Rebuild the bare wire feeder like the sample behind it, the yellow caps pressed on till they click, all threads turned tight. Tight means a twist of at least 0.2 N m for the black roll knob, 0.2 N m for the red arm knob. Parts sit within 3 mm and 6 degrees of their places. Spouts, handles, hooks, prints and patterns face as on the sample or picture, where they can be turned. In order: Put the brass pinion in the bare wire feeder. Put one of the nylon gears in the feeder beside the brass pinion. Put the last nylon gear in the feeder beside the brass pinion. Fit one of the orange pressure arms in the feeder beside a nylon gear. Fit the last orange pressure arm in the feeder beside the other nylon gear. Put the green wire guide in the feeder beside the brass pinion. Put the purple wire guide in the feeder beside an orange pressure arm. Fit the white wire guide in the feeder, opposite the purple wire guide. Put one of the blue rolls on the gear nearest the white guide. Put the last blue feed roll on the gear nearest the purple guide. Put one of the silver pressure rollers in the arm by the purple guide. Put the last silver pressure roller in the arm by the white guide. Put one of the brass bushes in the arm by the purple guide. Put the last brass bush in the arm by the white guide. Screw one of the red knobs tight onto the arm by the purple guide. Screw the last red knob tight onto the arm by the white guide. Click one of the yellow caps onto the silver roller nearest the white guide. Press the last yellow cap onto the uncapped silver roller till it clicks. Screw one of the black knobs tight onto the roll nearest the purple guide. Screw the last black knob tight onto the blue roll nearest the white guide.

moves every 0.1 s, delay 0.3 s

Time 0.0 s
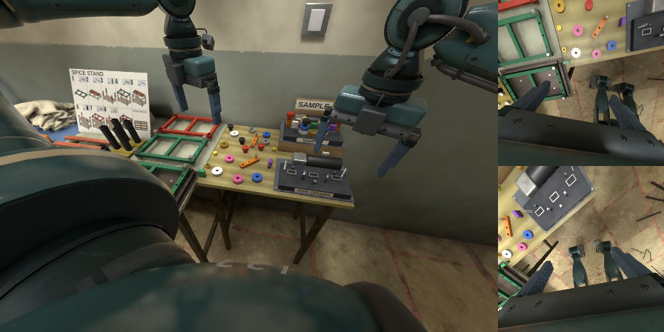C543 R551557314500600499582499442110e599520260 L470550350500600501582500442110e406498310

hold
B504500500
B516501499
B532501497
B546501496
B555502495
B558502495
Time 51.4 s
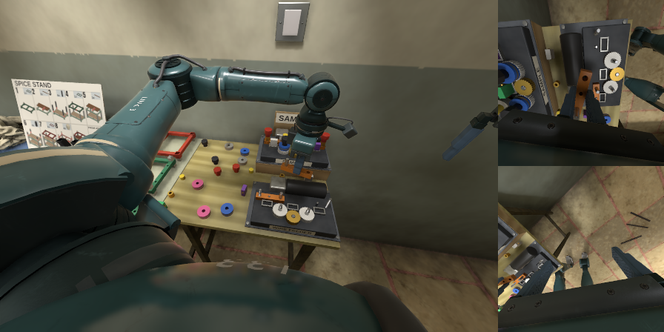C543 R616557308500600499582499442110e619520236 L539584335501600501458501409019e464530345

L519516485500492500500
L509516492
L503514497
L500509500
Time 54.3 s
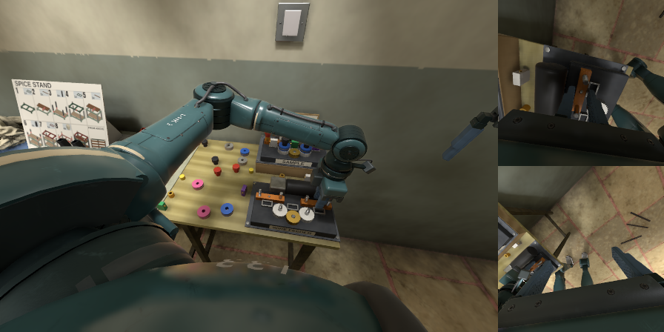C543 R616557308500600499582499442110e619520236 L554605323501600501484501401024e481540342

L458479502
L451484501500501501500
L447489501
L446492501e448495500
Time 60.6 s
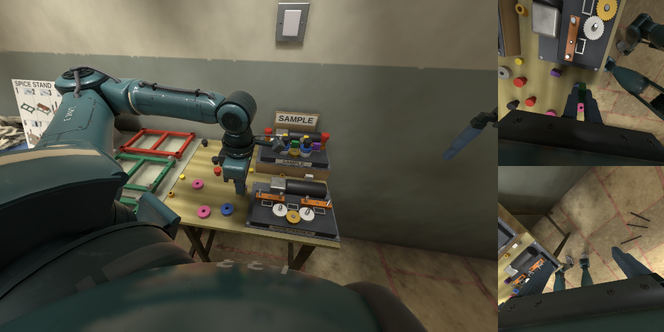C543 R616557308500600499582499442110e619520236 L499588322500600501482501402012e425532338

L549512498
L540517499
L528519500
L514518500500499500500
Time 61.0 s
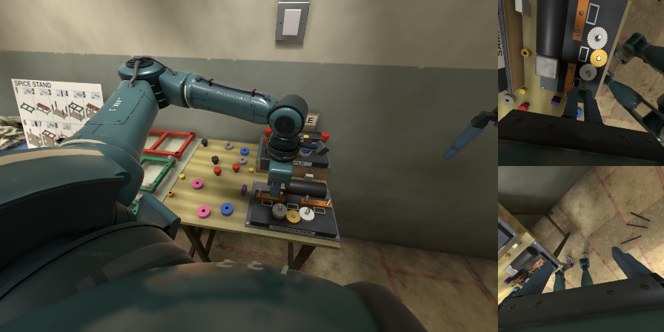C543 R616557308500600499582499442110e619520236 L522590321501600501483501401012e450530345

L504515500
L500511500
L499507500
L500503500
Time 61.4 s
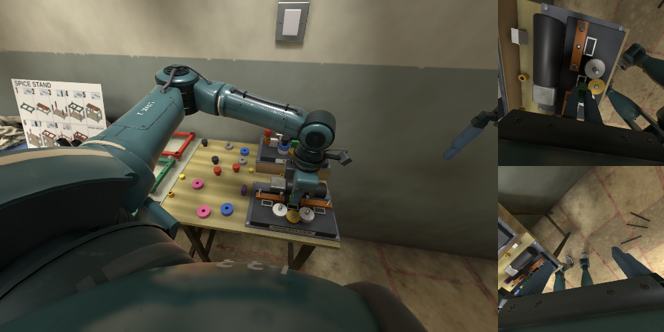C543 R616557308500600499582499442110e619520236 L535597320501600501483501401012e464534345

hold
hold
hold
L500504500500501499500
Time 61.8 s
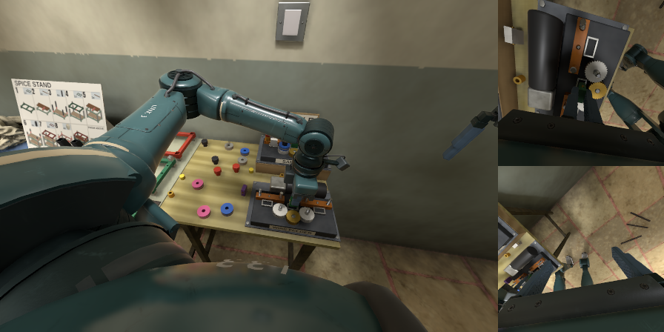C543 R616557308500600499582499442110e619520236 L535600320501600501484501401012e464535345

L499507501e499500500
L499509501
L500507500
L500508500
L500506500
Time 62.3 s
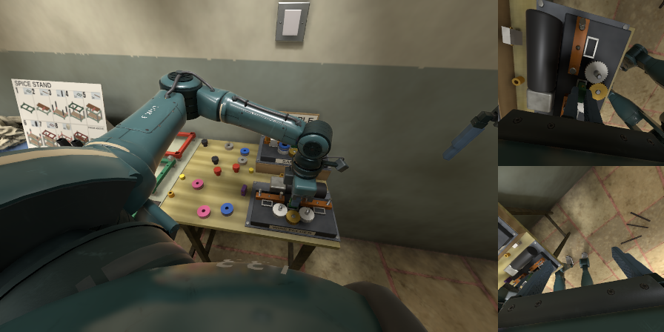C543 R616557308500600499582499442110e619520236 L535602320501600500483501401012e464536345

L500504500
hold
hold
L500501500500500500510
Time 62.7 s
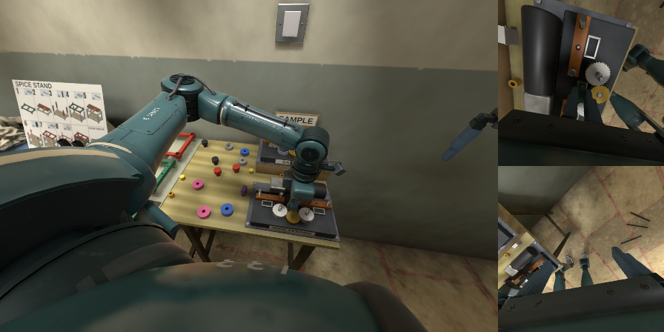C543 R616558308500600499582499442110e619520236 L535605321502600500483501401012e464537345

L500499500500500500506
L500492501500499500500
L499483501500497500500
L495481503500493500500
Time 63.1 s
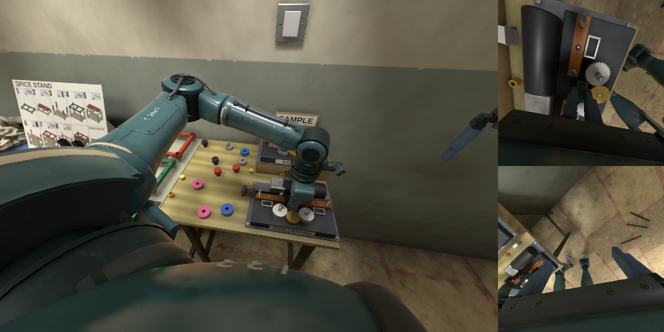C543 R616558308500600499582499442110e619520236 L535605321501600501483501401017e464537345

L490483505500488500500
L486486508500483500500
L482490509500481500503
L481494510500481500500
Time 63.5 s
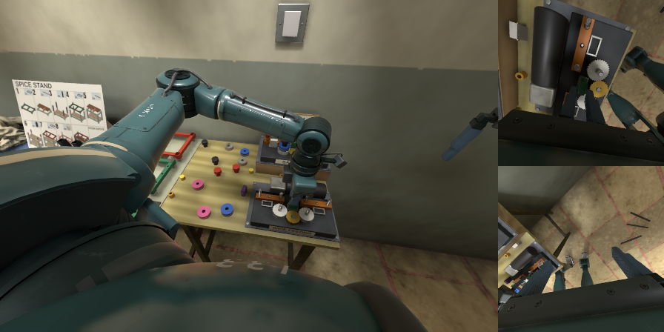C543 R616558308500600499582499442110e619520236 L533599321501600501490501401018e463535345

L481496510500481500500
L482497510500481500500e479496498
L482498510500481500504
L482499509500482500500
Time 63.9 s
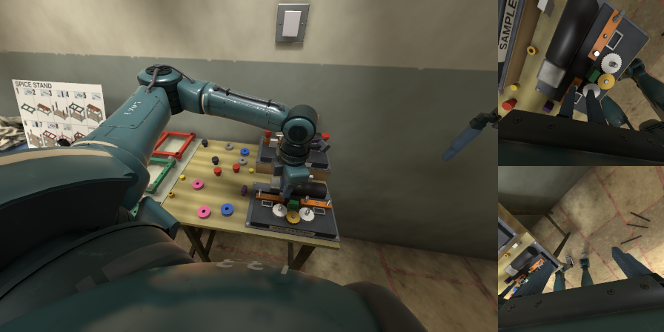C543 R616558308500600499582499442110e619520236 L526595325501600501517501401021e454533345

L483500509500482500500
L483501509500481500500
L483502509499481500503
L482503509499481501500
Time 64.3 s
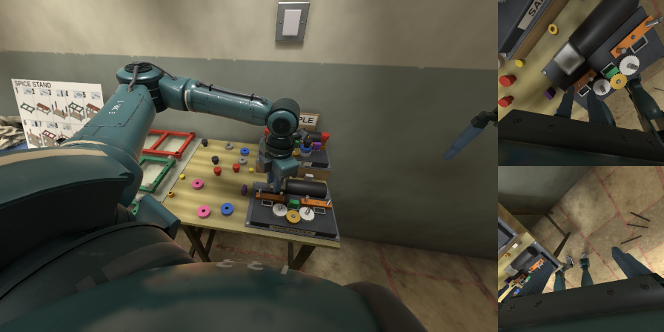C543 R616557308500600499582499442110e619520236 L518594329502600501543501410025e445532344

L482504509500481501500
L483504509500481500500
L482505510500481500500
L482506510500481500500
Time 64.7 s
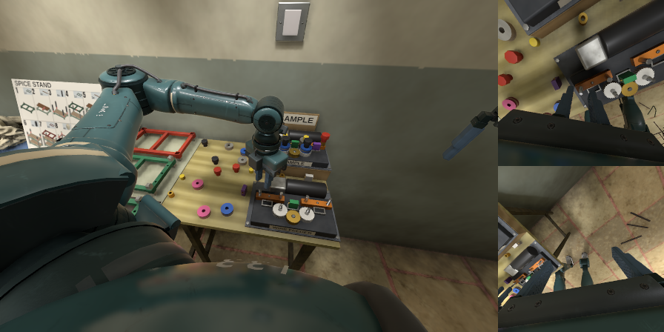C543 R616557308500600499582499442110e619520236 L511595333501600501566500425028e437533343

L482508509500482500500e482501493
L484510508500484500500
L486511507500486500500
L489512506500488500500
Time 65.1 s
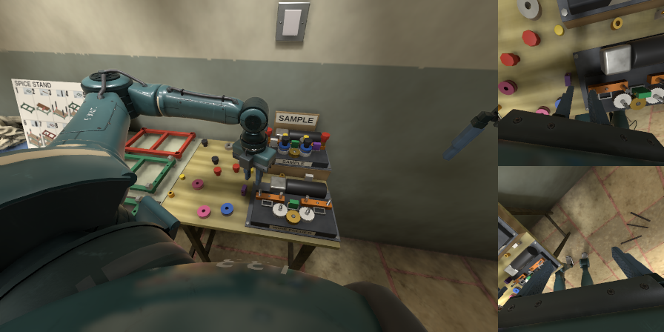C543 R616557308500600499582499442110e619520236 L504597337501600501585499447028e429535340

L492512504500490500500
L496513502
L498513501500498500500
L499510500
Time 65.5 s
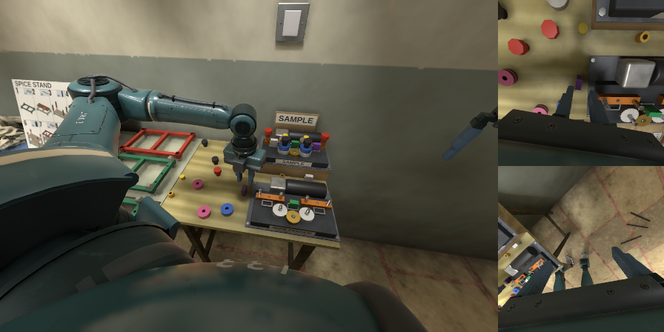C543 R616557308500600499582499442110e619520236 L498602340501600501593499464028e423536338

L500506500
L501503500
hold
hold
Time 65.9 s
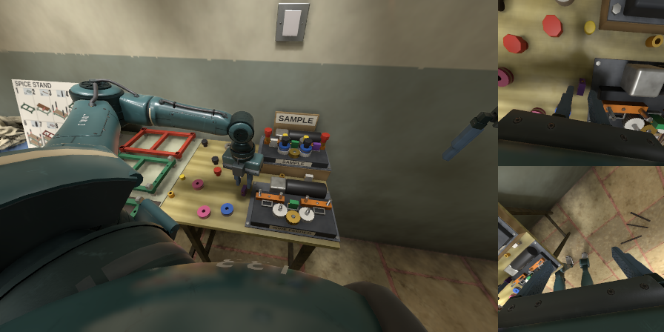C543 R616557308500600499582499442110e619520236 L497607340501600501595499468028e423538337

hold
L500507499
L500514499500500501500
L500515500
L500510501
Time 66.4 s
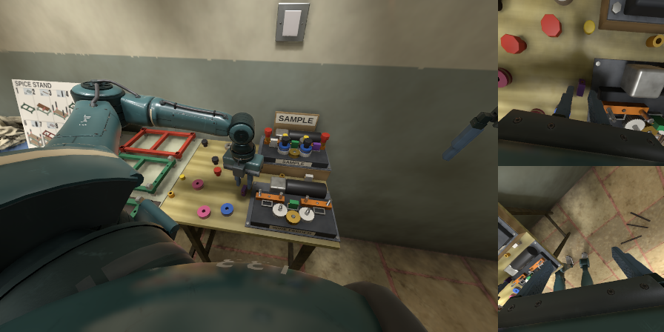C543 R616557308500600499582499442110e619520236 L498607340501600501595499467028e423538337

L500505500
L500502500
L500500500
L500500500500500500480
